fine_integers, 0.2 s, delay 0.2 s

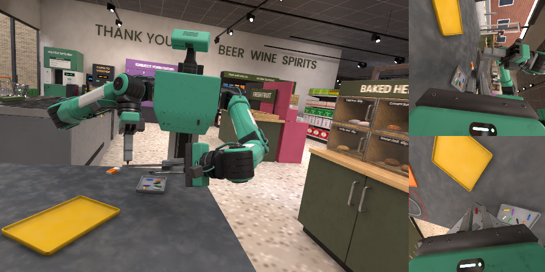R 663 -129 136, 32 12 -94, -87 -34 -35, 20. L 692 -12 132, -46 -85 -25, -31 -11 94, 6. Camera 1326 50 343, -98 5 -18, 3 99 11
66290,-12860,13566,-23416,16027,-2891,2000,69177,-1168,13199,17120,-6453,-1884,586

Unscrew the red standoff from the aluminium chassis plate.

66344,-12870,13540,-15844,23039,-1247,0,69172,-1179,13249,17079,-6438,-1887,0
